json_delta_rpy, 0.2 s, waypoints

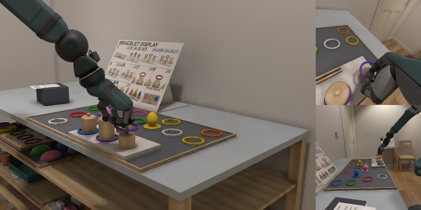R 506 83 876, -5 37 -93, 90 -39 -21, 0, tips 18 37 106, 19 53 108, 6 44 67. Base. Camera 551 -781 1135, 7 97 -23, 100 -7 0

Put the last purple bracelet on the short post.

{"arm": {"position": {"x": 0.0, "y": 0.0, "z": -5.1}, "rotation": {"roll": -0.2, "pitch": -0.1, "yaw": 0.0}, "thumb": {"thumb_x": 0.2, "thumb_y": 2.1, "thumb_z": -0.9}, "index": {"index_x": 0.4, "index_y": -3.0, "index_z": -1.9}, "middle": {"middle_x": -0.1, "middle_y": 0.2, "middle_z": -0.5}}}
